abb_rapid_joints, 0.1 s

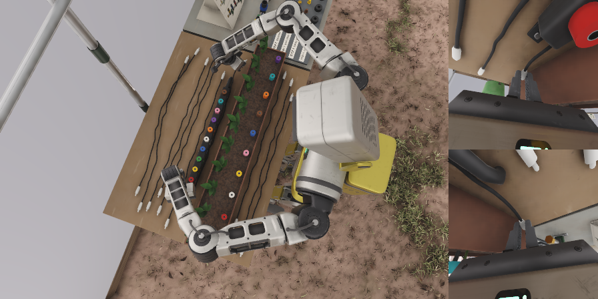R joints 89 40 -121 76 -91 92 -25, 429 -368 46, -36 -43 -82, 86 -50 -12, 10. L joints 89 35 -121 79 -89 92 -20, 429 319 44, -34 43 -84, -87 -47 11, 10. Torso joints 478. Base. Camera 291 255 1135, 7 -19 -98, -94 -34 0
T_ROB_R: MoveAbsJ [88.7,40.0,-121.3,76.0,-91.4,92.1,-25.2], vmax, fine, tool0;
T_ROB_R: g_MoveTo 10.1;
T_ROB_L: MoveAbsJ [88.9,35.3,-121.2,78.7,-89.3,91.6,-20.0], vmax, fine, tool0;
T_ROB_L: g_MoveTo 10.4;
Set_torso [478.0];
Set_base [0.0,0.0,0.0];

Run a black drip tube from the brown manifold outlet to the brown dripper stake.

T_ROB_R: MoveAbsJ [93.8,42.0,-119.0,79.3,-90.0,95.3,-29.5], vmax, fine, tool0;
T_ROB_R: g_MoveTo 0.0;
T_ROB_L: MoveAbsJ [92.6,36.4,-117.5,81.2,-86.2,92.9,-21.7], vmax, fine, tool0;
T_ROB_L: g_MoveTo 0.1;
Set_base [0.0,0.1,0.0];
